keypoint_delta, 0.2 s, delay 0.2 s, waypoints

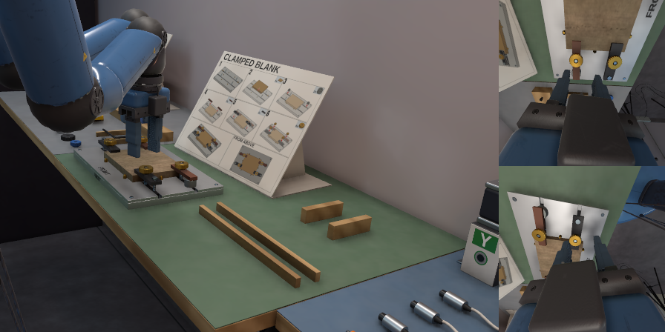R -189 322 1038, 0 100 1, -59 1 -81, 44. L -260 322 1295, 1 100 0, -90 1 -44, 44. Base. Camera 429, 3 31 95, 100 -8 0

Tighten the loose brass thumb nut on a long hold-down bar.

R497494454500501499500500498 L455493515501500499500501500 B500500500
